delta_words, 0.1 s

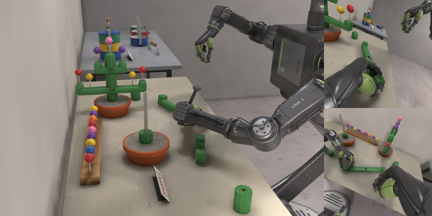R 203 420 1529, 18 94 -29, -98 13 -17, 0, tips 15 42 124, 23 50 125, 7 50 125, -10 41 61, -21 40 55. L 160 583 1299, 71 52 48, 56 1 -83, 24, tips 13 -25 124, 24 -63 125, 6 -67 125, -11 -43 56, -22 -42 51. Base. Camera 640, 0 40 92, 100 0 0

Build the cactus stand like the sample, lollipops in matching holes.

R tipaway 0t500504499i499498499m500498499r500500500l501500500 L left 1 near 1 tipaway 1 tipright 2 close 14t503485496i499504499m500509497r500501500l500500500 B500500500
